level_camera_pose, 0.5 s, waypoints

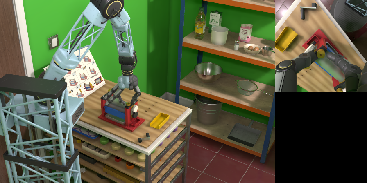R -57 1155 1840, 0 100 -1, -98 0 -18, 30, tips 0 -28 176, 30 125 157, 0 26 178, -30 125 157. Base. Camera 1347, 0 51 86, 100 0 0
R486789710500600499402500482030t500500500i500500500m500500500r500500500 B500500500

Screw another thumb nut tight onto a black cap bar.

R486790710500600499400500491021t500504500m500497500r500501500
